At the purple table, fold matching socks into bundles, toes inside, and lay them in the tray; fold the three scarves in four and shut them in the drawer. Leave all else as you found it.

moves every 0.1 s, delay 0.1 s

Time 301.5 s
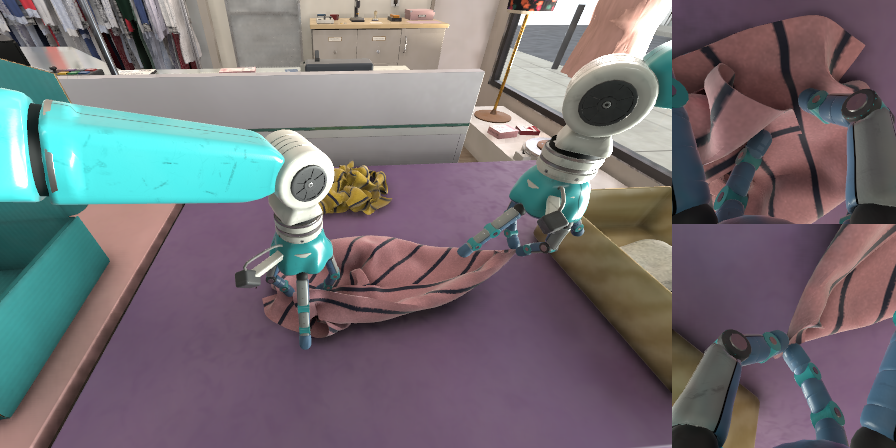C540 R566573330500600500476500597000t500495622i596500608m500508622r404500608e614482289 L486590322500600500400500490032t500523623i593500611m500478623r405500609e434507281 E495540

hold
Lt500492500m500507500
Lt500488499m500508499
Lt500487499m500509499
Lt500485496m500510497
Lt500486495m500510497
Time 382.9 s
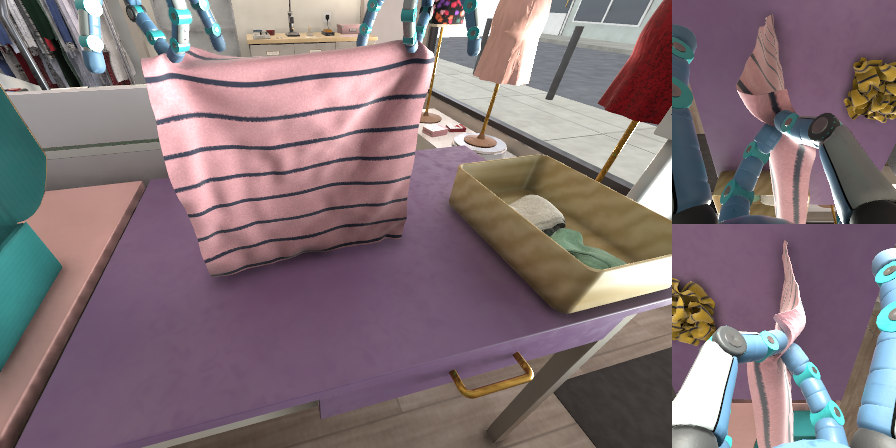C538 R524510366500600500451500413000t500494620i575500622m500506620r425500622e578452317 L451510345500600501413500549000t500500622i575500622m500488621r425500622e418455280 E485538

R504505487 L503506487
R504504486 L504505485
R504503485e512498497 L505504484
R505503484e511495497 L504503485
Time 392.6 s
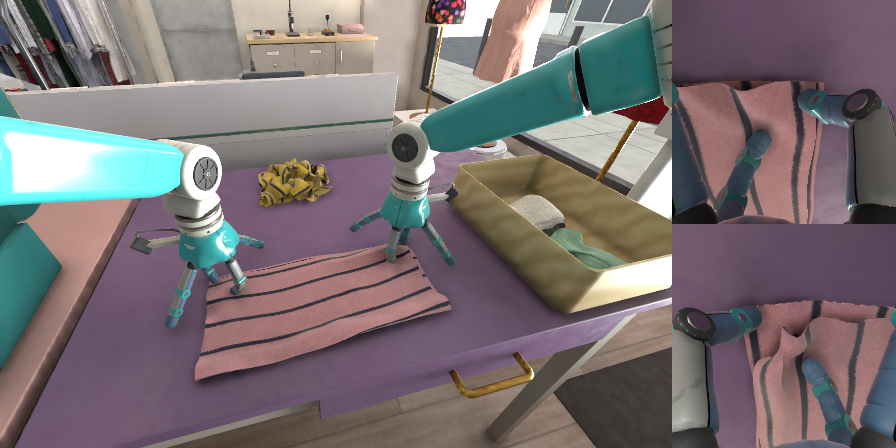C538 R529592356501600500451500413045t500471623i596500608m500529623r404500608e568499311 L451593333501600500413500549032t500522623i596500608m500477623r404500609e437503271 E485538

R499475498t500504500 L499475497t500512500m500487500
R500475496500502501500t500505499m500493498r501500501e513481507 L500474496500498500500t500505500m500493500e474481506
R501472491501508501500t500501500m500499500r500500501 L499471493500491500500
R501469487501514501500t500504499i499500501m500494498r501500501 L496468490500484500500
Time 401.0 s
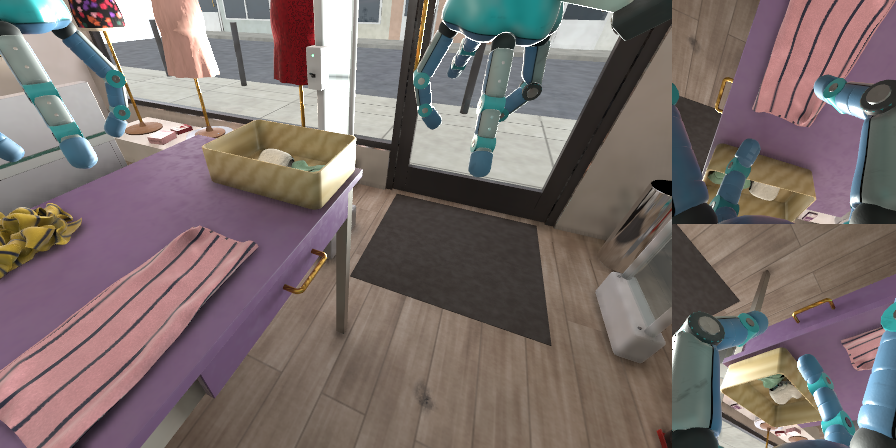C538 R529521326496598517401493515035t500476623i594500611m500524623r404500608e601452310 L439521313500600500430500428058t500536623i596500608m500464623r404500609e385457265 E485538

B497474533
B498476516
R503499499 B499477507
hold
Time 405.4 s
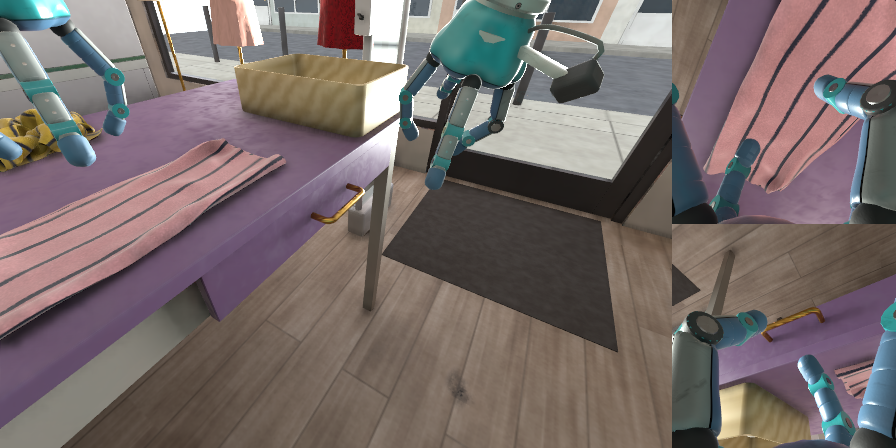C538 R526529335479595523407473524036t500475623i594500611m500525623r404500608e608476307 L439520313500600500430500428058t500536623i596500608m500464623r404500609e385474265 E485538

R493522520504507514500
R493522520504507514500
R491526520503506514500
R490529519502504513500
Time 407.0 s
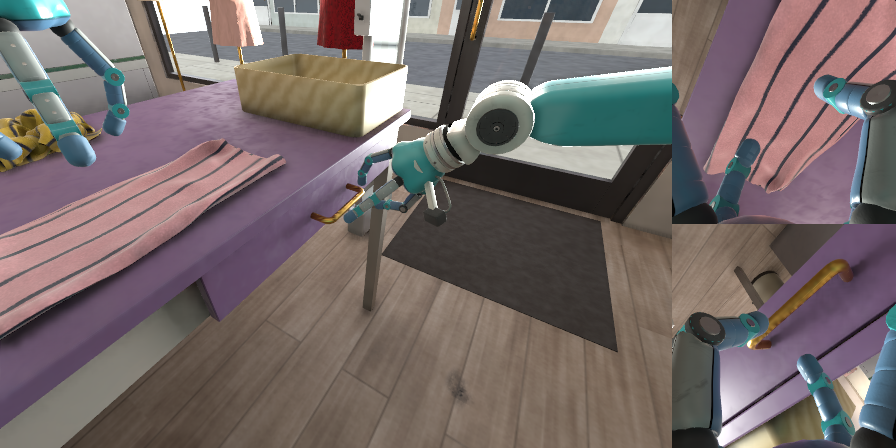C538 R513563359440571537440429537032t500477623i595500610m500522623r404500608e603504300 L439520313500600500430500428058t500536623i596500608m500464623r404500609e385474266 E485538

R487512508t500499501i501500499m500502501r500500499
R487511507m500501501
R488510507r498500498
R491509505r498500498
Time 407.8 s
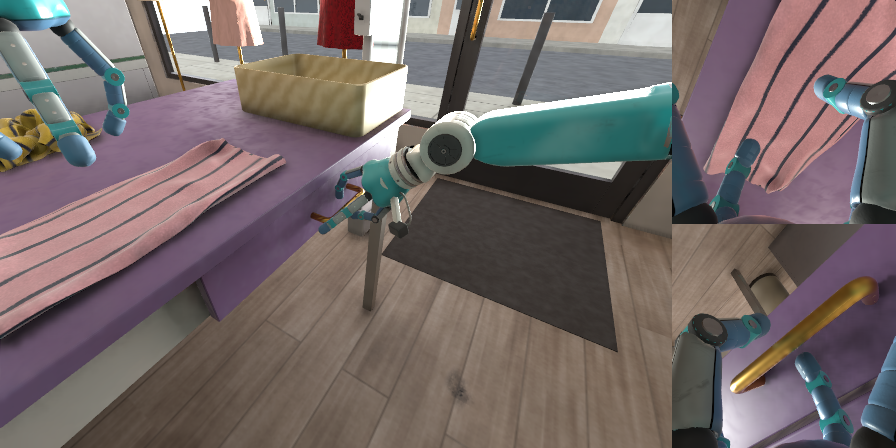C538 R504573364440571537440429537030t500478623i596500608m500521623r407500611e589508303 L439520313500600500430500428058t500536623i596500608m500464623r404500609e385474265 E485538

R496505502
R497502501r498500498
Rr498500498
Rr498500498
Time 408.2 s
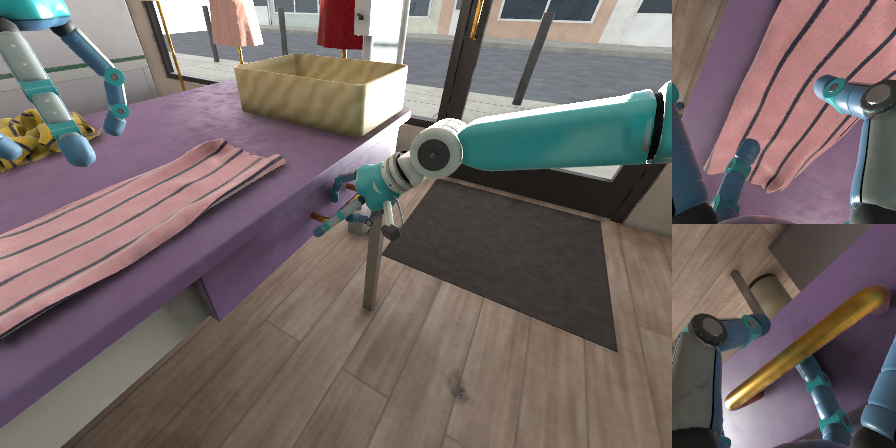C538 R502575365440571537440429537029t500478623i596500608m500520623r408500612e586509304 L439520313500600500430500428058t500536623i596500608m500464623r404500609e385474265 E485538

Rm500502500r498500498
Rt500509500m500502500r493500494
Rt500512499m500497500
Rt500513498m500493500
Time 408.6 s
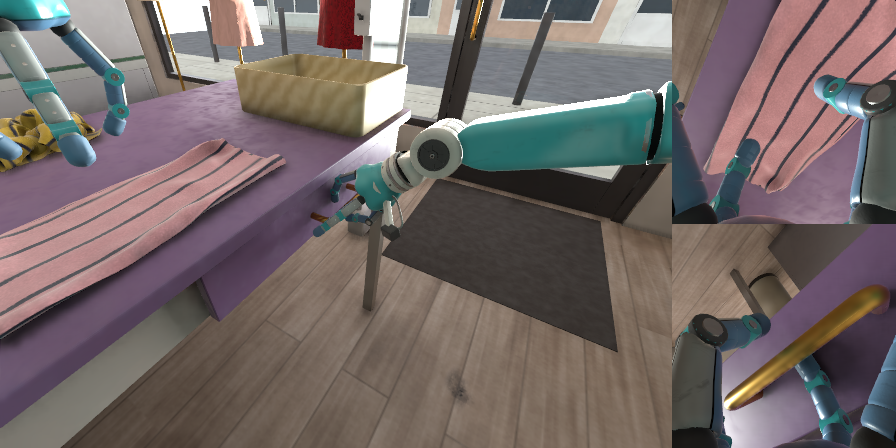C538 R502575365439571537440429537027t500479624i596500608m500520622r409500613e586509303 L439520313500600500430500428058t500536623i596500608m500464623r404500609e385474265 E485538

Rt500515495
Rt500513495
Rm500498500
Rt500507496
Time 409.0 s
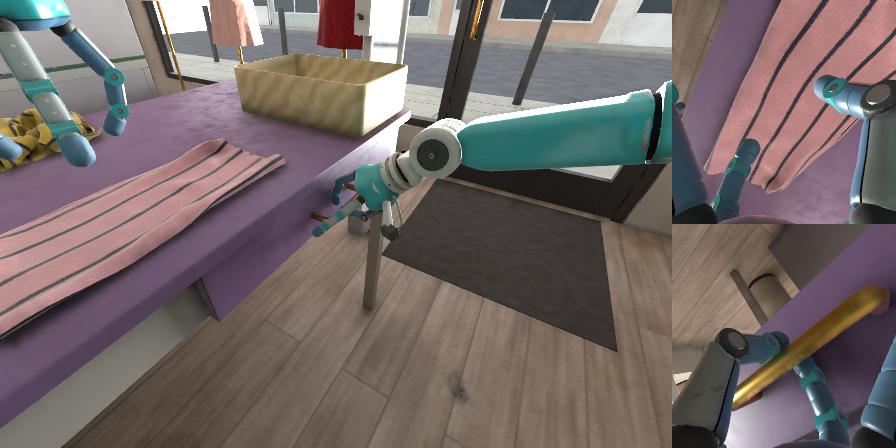C538 R502575365440571537440429537004t500497620i596500608m500514623r402500607e586509303 L439520313500600500430500428058t500536623i596500608m500464623r404500609e385474265 E485538

Rt500508496
Rt500510495
Rt500510495
hold
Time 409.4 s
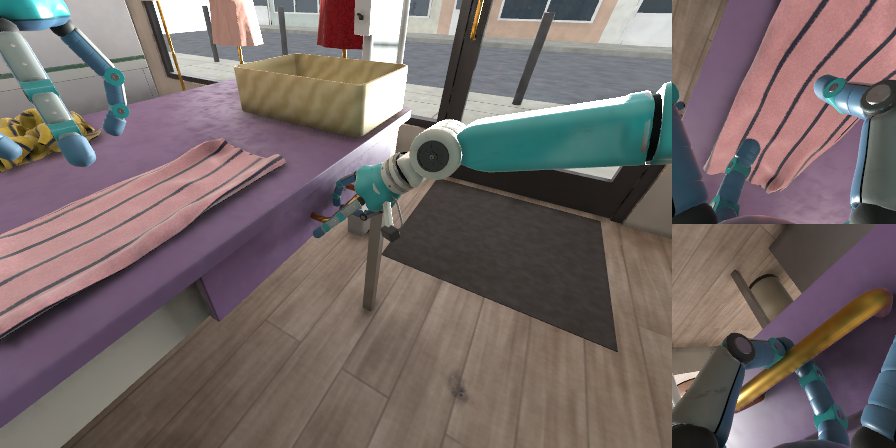C538 R502576365440571537440429537000t500501619i596500608m500513623r402500607e586509303 L439520313500600500430500428058t500536623i596500608m500464623r404500609e385474265 E485538

Rt500507495
Rt500505496
Rt500504496
R502496499t500502496
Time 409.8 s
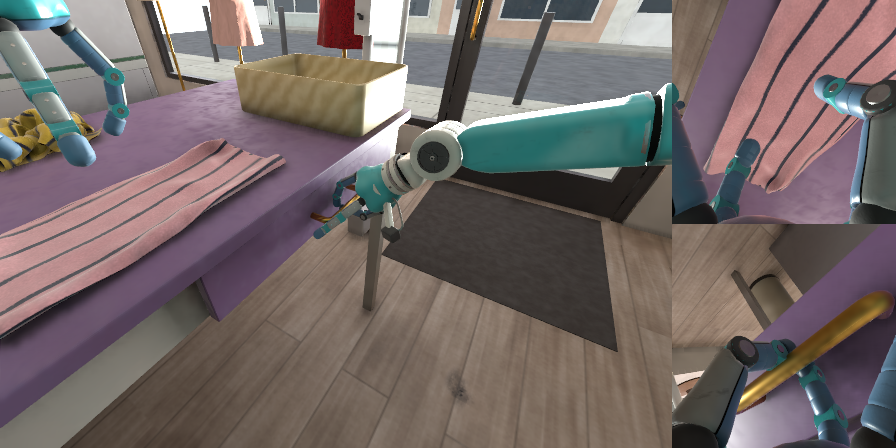C538 R502576365440571537440429537000t500502619i596500608m500514623r402500607e586509303 L439520313500600500430500428058t500536623i596500608m500464623r404500609e385473265 E485538

R505497497t500501495
R508499495
R509499494t500503496
R508499494t500504498
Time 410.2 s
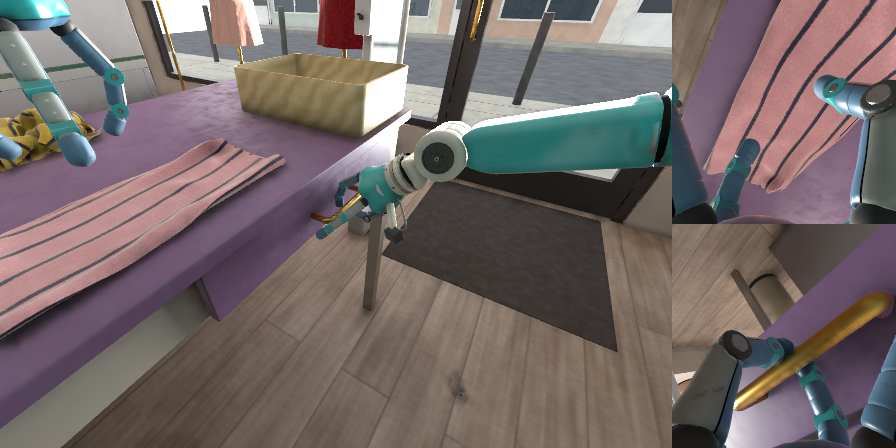C538 R504576364439571537440429537000t500500617i596500608m500514623r402500607e588509303 L439520313500600500430500428058t500536623i596500608m500464623r404500609e385473265 E485538

R508500494t500506500
R511500493t500509497
R515500490t500509497m500495498
R520500488t500503501
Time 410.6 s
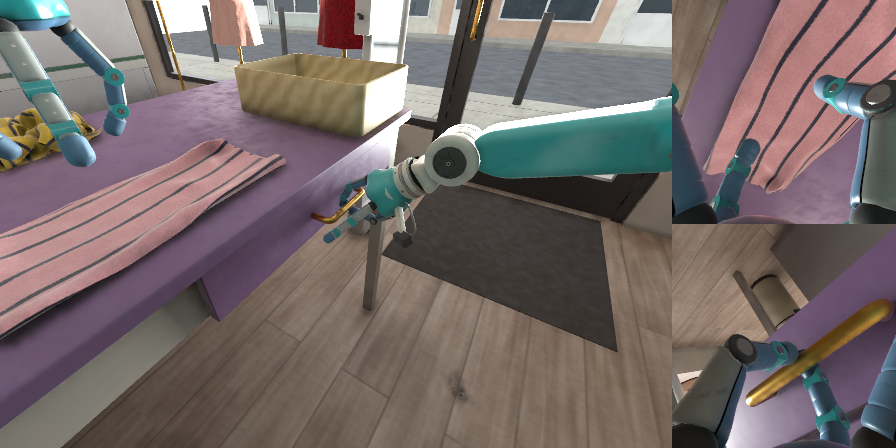C538 R507576362439570537440429537003t500505616i596500608m500522626r402500607e591510301 L439520313500600500430500428058t500536623i596500608m500464623r404500609e385474265 E485538

R522499486t500496504
R522499486t500488507
R522499486t500487505
R522500486
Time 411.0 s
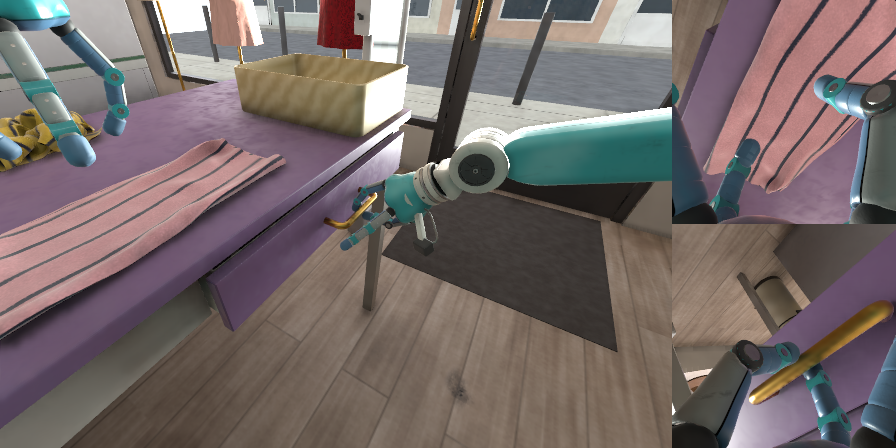C538 R514576358439571537440429537008t500503619i596500608m500525627r402500607e599509298 L439520313500600500430500428058t500536623i596500608m500464623r404500609e385474265 E485538

R523500486
R523500486
R523500486
R523500486
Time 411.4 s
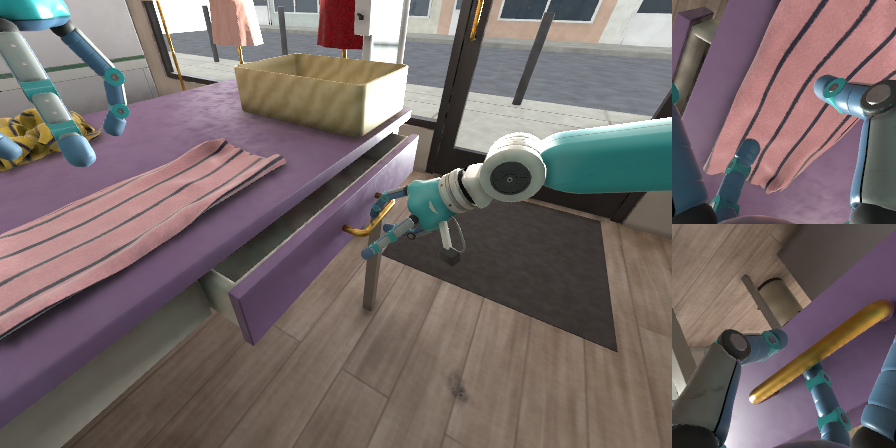C538 R522576353439570537440429536018t500494622i596500608m500525627r402500607e607508294 L439520313500600500430500428058t500536623i596500608m500464623r404500609e385474265 E485538

R523500486
R522501486
R522501486
R523500486
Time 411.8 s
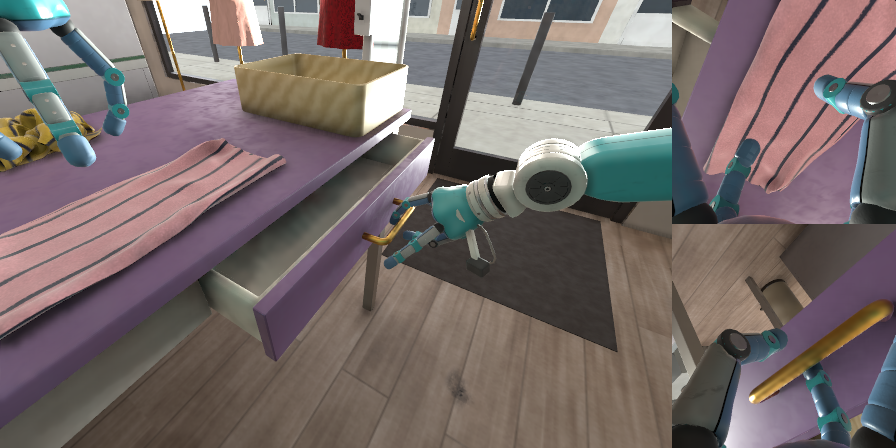C538 R530576348439570537440429536018t500494622i596500608m500525627r402500607e614506290 L439520313500600500430500428058t500536623i596500608m500464623r404500609e385474265 E485538

R523500486
R523501486
R523500487
R523501486
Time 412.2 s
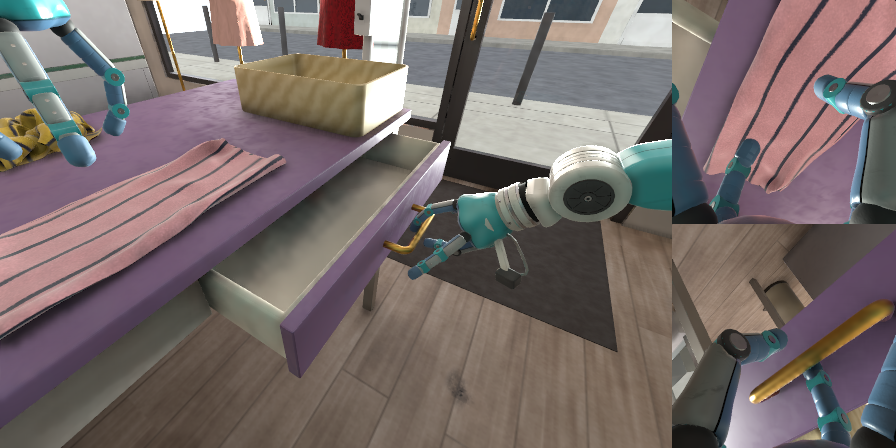C538 R537576343439570537440429536018t500494622i596500608m500525627r402500607e621503285 L439520313500600500430500428058t500536623i596500608m500464623r404500609e385474265 E485538

R522501487
R516501491
hold
hold
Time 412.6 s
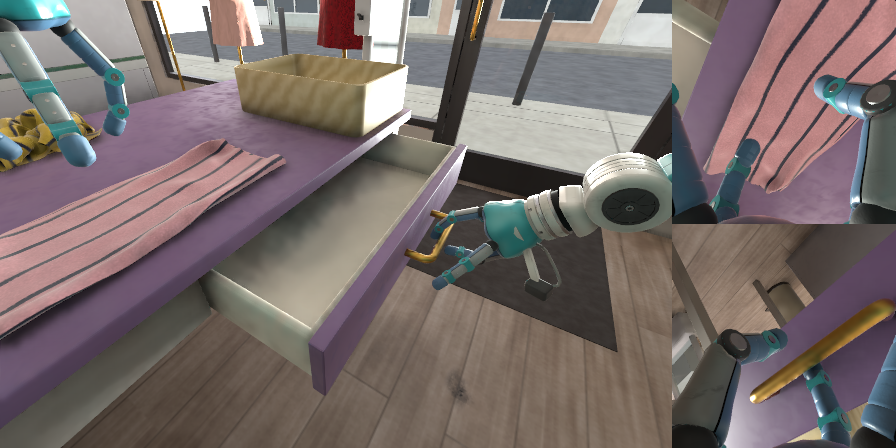C538 R544576339439570537440429536017t500494622i596500608m500524627r402500607e626500282 L439520313500600500430500428058t500536623i596500608m500464623r404500609e385474266 E485538

hold
R506500496
R507501496
R508501495
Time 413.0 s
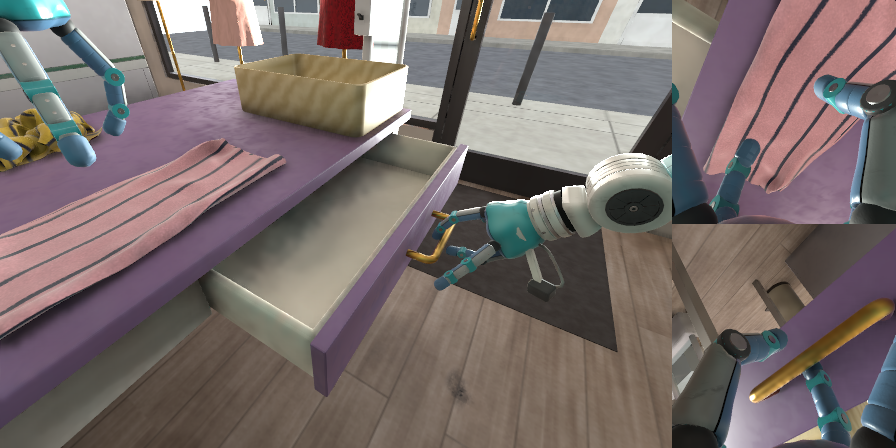C538 R545576339439570537440429536017t500494622i596500608m500524627r402500607e626499282 L439520313500600500430500428058t500536623i596500608m500464623r404500609e385474265 E485538

R509501495
R509501495
R508501495
R509501495
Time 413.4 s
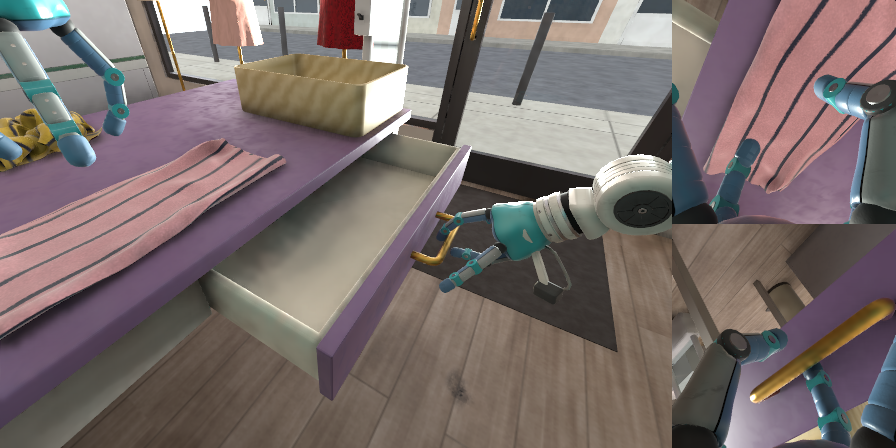C538 R546576338439570537440429536018t500494622i596500608m500525627r402500607e627499281 L439520313500600500430500428058t500536623i596500608m500464623r404500609e385474265 E485538

R509501495
hold
hold
hold
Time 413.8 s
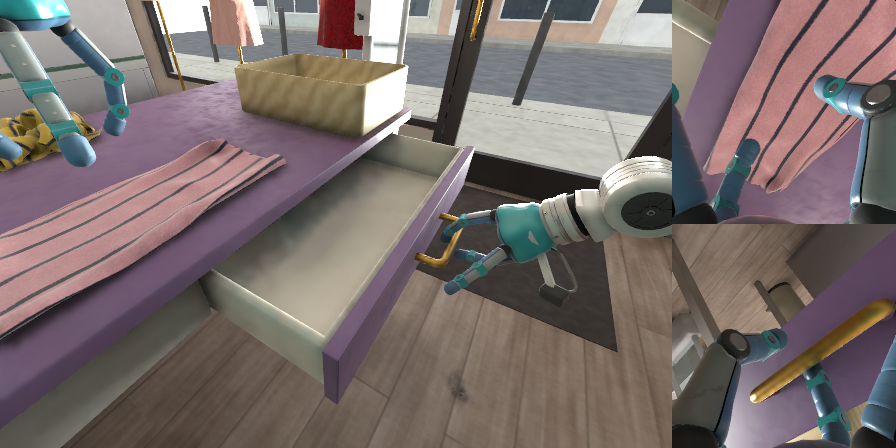C538 R547576337439570537440429536018t500494622i596500608m500525627r402500607e628498281 L439520313500600500430500428058t500536623i596500608m500464623r404500609e385474265 E485538

R508501495
R512501493
R514501492
R514501492
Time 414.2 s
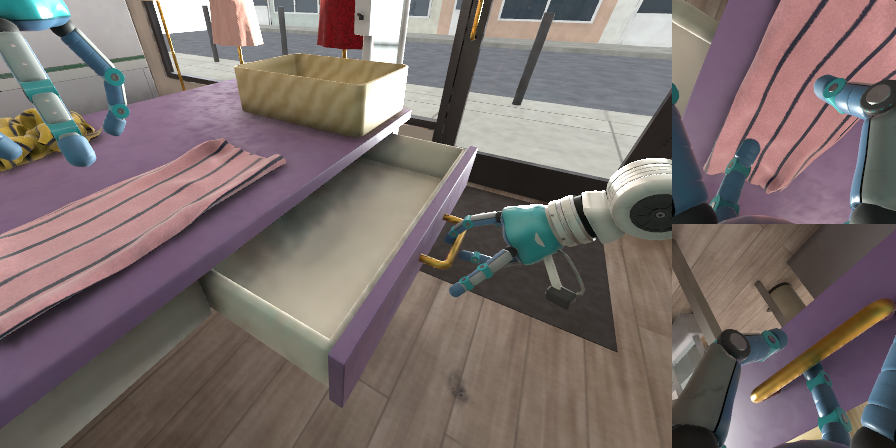C538 R549576336439570537440429536018t500494622i596500608m500525627r402500607e629497280 L439520313500600500430500428058t500536623i596500608m500464623r404500609e385474265 E485538

R514501492
R514501492
R514501492
R513501493
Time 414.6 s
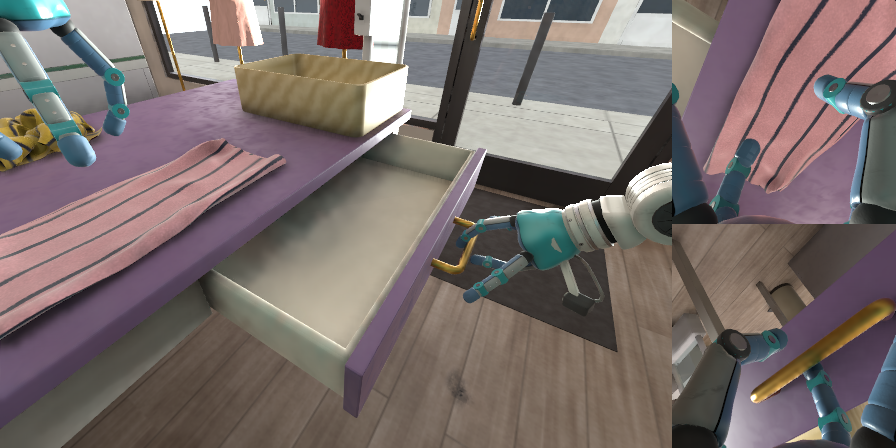C538 R553576334439570537440429536018t500494622i596500608m500525627r402500607e631494279 L439520313500600500430500428058t500536623i596500608m500464623r404500609e385474265 E485538

R510501494
hold
hold
hold
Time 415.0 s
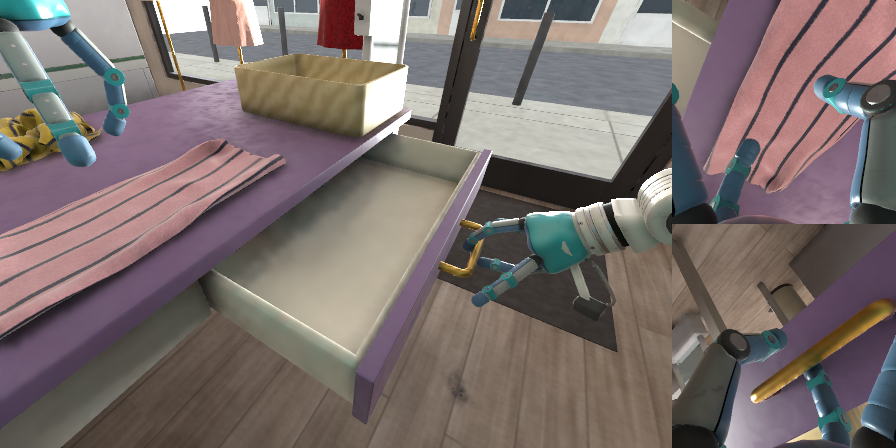C538 R555576332439570537440429536018t500494622i596500608m500525627r402500607e632493278 L439520313500600500430500428058t500536623i596500608m500464623r404500609e385474265 E485538

R508500496
R511501494
R512501493
R512501493
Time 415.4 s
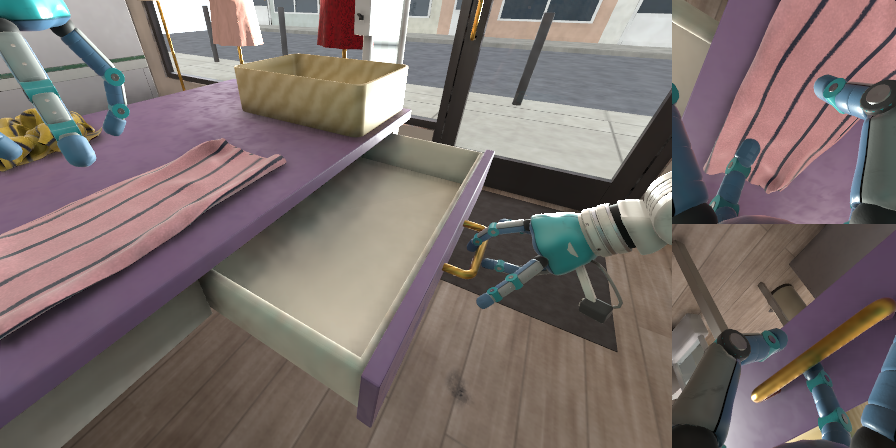C538 R557576331439570537440429536019t500494622i596500608m500526627r402500607e633492278 L439520313500600500430500428058t500536623i596500608m500464623r404500609e385474265 E485538

R512501493
R513501493
R513501493
R512501493
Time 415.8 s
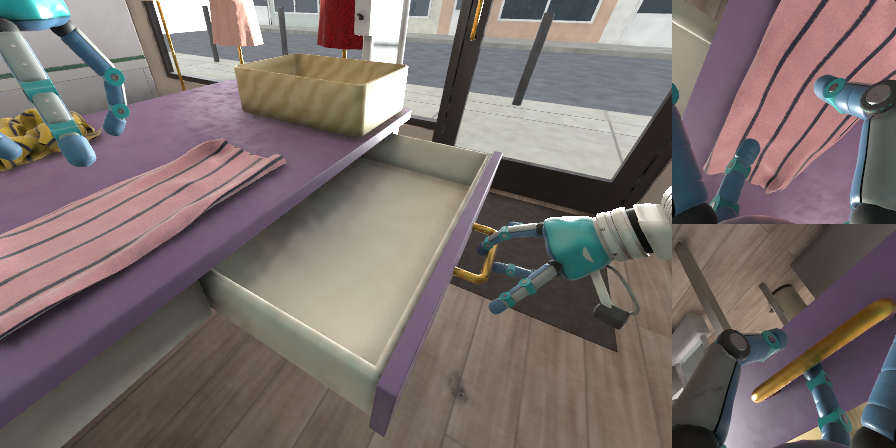C538 R560576329439570537440429536019t500494622i596500608m500526627r402500607e634489277 L439520313500600500430500428058t500536623i596500608m500464623r404500609e385474265 E485538

R509501495
hold
hold
R509501496
